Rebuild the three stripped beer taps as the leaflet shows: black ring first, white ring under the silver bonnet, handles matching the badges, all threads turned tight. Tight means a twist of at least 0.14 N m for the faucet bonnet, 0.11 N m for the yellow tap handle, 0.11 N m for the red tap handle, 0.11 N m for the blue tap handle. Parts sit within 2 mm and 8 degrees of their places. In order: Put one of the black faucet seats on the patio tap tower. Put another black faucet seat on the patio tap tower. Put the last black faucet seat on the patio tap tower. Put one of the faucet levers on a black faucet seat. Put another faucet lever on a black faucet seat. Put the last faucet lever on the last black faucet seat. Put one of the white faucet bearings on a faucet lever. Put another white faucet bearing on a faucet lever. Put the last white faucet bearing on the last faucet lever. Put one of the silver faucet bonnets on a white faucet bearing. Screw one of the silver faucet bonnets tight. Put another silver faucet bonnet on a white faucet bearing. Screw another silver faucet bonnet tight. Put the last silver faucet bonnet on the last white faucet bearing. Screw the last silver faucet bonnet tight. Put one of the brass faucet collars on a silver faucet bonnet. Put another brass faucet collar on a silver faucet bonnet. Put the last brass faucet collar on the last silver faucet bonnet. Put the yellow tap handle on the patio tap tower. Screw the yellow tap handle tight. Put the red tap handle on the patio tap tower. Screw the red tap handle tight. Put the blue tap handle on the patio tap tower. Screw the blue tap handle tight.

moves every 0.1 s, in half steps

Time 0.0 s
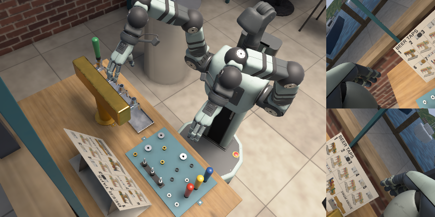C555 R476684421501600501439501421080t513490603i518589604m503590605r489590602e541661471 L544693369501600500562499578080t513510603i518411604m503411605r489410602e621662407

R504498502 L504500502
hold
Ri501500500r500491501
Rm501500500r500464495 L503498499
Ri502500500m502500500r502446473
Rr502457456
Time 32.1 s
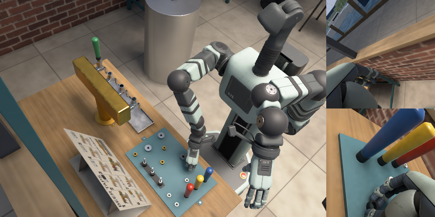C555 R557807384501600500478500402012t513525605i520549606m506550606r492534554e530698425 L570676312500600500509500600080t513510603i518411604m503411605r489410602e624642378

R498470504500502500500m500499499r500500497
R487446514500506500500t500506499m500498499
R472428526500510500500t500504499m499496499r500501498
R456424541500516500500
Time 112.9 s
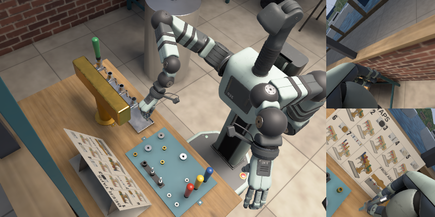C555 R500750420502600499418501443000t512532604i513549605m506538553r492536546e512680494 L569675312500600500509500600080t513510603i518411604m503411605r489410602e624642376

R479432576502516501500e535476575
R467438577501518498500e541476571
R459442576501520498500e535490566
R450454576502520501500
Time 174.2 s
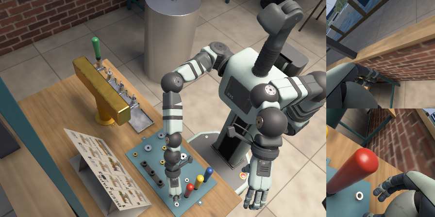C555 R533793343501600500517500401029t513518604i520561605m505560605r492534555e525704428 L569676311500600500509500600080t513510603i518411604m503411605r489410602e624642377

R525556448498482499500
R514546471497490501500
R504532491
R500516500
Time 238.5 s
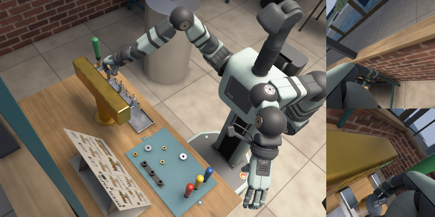C555 R452748478494600503418494557031t510517604i519561606m504560604r491536547e530656467 L569675312500600500509500600080t513510603i518411604m503411605r489410602e623642376

R504490500t501493500i500507500m501506500r500499502
R504480500t502494500i500505500m501508500r500499504
R504464502t502497500i501502499r500498505
R506448501t501501500m500501500r500499505
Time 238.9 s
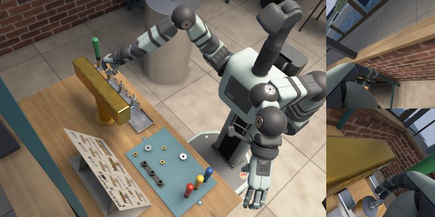C555 R452744478494600503418494557043t512511604i519566606m505567605r491534551e533654467 L569675312500600500509500600080t513510603i518411604m503411605r489410602e624642376

R522432495500492500500i501499500m500499501r500500504
R537426492500488500500r500500503
R529450494500492500500e533476534
Re495498556
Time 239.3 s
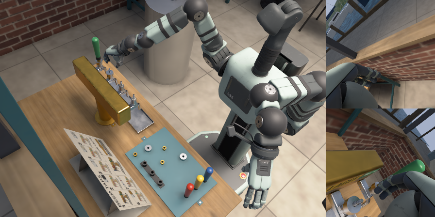C555 R457731477494600502415494552040t512513604i520566605m505566605r491534555e542647472 L569675312500600500509500600080t513510603i518411604m503411605r489410602e624642376

R499500502500498500500e475510566
Re471516564
R502500501e469522563
R504496500e468528560
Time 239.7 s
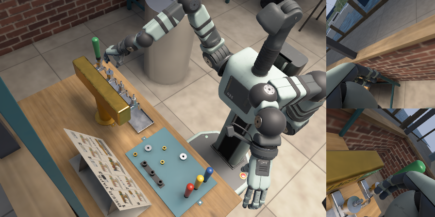C555 R457731477494600502415494552040t512513604i520565605m505566606r491534555e537650487 L569676312500600500509500600080t513510603i518411604m503411605r489410602e623642376

Re467534555
R507496499t500499500i500501500m500501500e467538550
R534488490502488501500t500497500i500504500m500503500e496518549
R569476476502474501500e531494551
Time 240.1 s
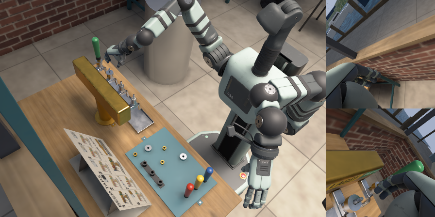C555 R460730476494600502413494549042t512512604i520567606m505567606r491534555e533656499 L569675312500600500509500600080t513510603i518411604m503411605r489410602e623642376

R585476461500468500500e516514563
R584482452500468500500e488540561
R572494444500468500500e485530531
R566502432501466498500e497502501
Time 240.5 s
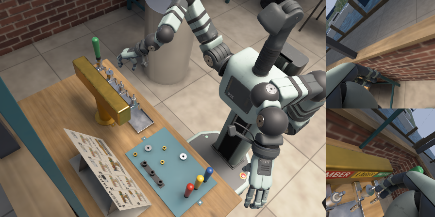C555 R477726465493600500404493526046t512510604i520569605m505569605r491534555e535660511 L569675312500600500509500600080t513510603i518411604m503411605r489410602e623642376

R568508424501466498500e503488484
R569510422500466500500e502484477
R565518425500464500500
R558530426499464497500
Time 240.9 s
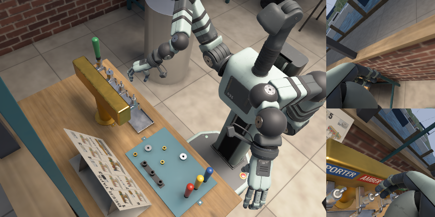C555 R491729449493600499400493499046t512510604i520569605m505569605r491534555e535657506 L569675311500600500509500600080t513510603i518411604m503411605r489410602e623642376

R548546428499466497500e471506459
R539560432498466499500
R529572436498468499500
R521580443498470499500
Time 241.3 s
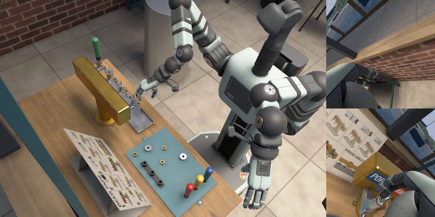C555 R499741433494600497403493475046t512510604i520569605m505569605r491534555e528659496 L569676312500600500509500600080t513510603i518411604m503411605r489410602e623642376

R516586448500472500500
R510588452500474500500
R508590453498474499500
R507588454498474499500
